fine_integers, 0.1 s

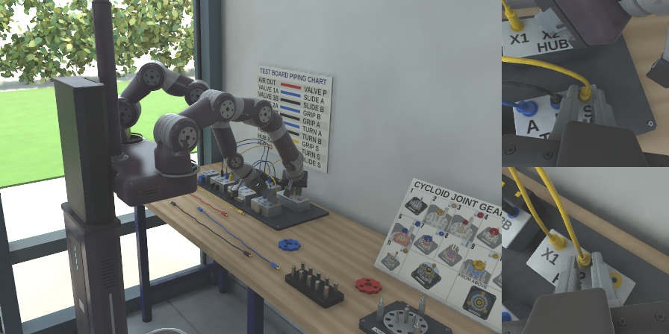R 656 -45 811, 48 43 -77, 67 -74 0, 19. L 528 -56 812, 63 -27 -73, -40 -92 0, 19. Base. Camera -572 -1418 1517, 56 77 -31, 81 -59 1
65573,-4480,81148,-25597,-9919,-9287,1861,52849,-5579,81231,27378,-5727,10761,1938,0,0,0

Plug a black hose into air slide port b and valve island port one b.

65184,-4726,82030,-25606,-9920,-9281,1861,52397,-5381,82123,27380,-5721,10749,1938,3,6,1
